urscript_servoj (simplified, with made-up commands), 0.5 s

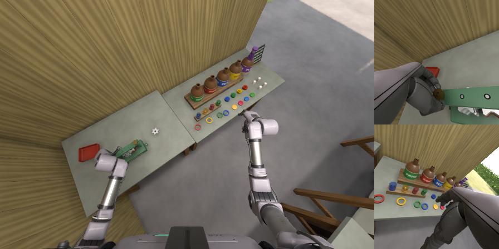R joints 5 15 100 13 -68 3, 514 -351 219, 0 0 -100, 100 0 0, 96, tips 15 -12 123, 26 105 124, 5 106 125, -16 106 122, -40 102 103. L joints -22 21 108 -17 -74 78, 317 462 162, 0 0 -100, -43 -90 0, 24, tips 15 -26 124, 22 -66 126, 5 -65 125, -12 -61 122, -32 -65 110. Torso joints 706. Base. Camera 216 0 954, 36 0 -93, 0 -100 0
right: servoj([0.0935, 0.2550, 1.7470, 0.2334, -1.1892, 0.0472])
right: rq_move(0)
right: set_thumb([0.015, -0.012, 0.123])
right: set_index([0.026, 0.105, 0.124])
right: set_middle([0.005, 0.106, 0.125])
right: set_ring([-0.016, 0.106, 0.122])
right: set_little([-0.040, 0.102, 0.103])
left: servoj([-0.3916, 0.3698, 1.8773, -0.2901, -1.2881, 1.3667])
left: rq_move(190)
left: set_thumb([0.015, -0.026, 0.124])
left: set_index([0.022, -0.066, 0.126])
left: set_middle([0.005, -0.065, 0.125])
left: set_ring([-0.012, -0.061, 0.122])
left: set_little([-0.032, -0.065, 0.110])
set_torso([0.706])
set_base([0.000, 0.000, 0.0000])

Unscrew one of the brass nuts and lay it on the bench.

left: servoj([-0.4503, 0.4513, 2.0104, -0.2265, -1.3578, 1.3712])
left: rq_move(236)
left: set_thumb([0.016, -0.045, 0.119])
left: set_index([0.021, -0.053, 0.122])
left: set_middle([0.005, -0.060, 0.123])
left: set_ring([-0.011, -0.060, 0.122])
left: set_little([-0.031, -0.060, 0.109])
set_base([0.000, 0.000, -0.0003])
